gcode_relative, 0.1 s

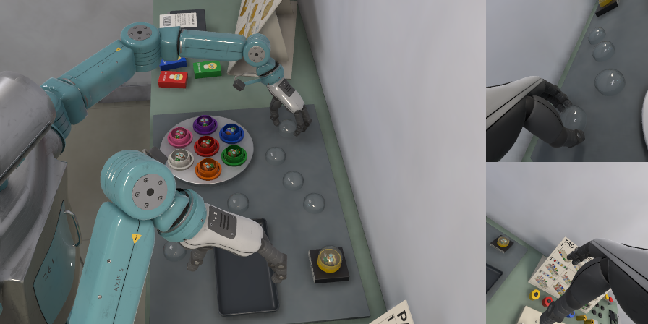R 542 -171 1231, 0 0 -100, 100 0 0, 96, tips 15 -12 123, 21 106 124, 4 106 125. L 627 460 888, 0 1 -100, -88 47 0, 45, tips 15 -17 125, 21 -77 125, 4 -77 125. Base. Camera 581 -563 1896, -5 66 -75, 100 7 0

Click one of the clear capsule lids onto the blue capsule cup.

T2 G91 G1 X-17.7 Y-3.6 Z7.9 A0.0 B0.0 C-1.1 S30.7
